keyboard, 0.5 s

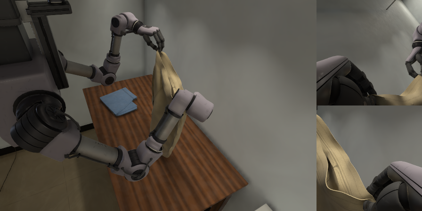R 149 526 633, -29 85 44, 59 -21 78, 0, tips 16 48 120, 22 61 126, 5 58 125, -11 53 122, -29 54 109. L 15 373 885, 49 82 -28, -72 57 40, 0, tips 16 -47 121, 21 -57 125, 5 -57 125, -11 -51 122, -29 -53 109. Base. Camera 1015, 3 64 77, 100 -4 0

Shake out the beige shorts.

R> d25 r27 k3 e4 l9 L> d18 f19 w20 i1 q11 j3
